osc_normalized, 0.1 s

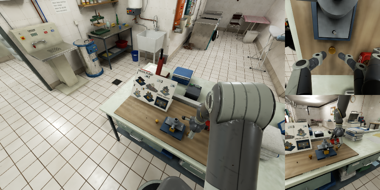R 517 200 86, 3 1 -100, 98 21 3, 36, tips 0 -31 176, 30 123 159, 0 28 178, -30 121 160. Camera -2 212 874, 50 48 -72, 69 -72 0

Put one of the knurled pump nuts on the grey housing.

[0.001, 0.003, -0.054, 0.000, 0.000, 0.000, 0.52, 0.000, 0.000, 0.000, 0.000, 0.000, 0.000, 0.000, 0.000, 0.000, 0.000, 0.000, 0.000]
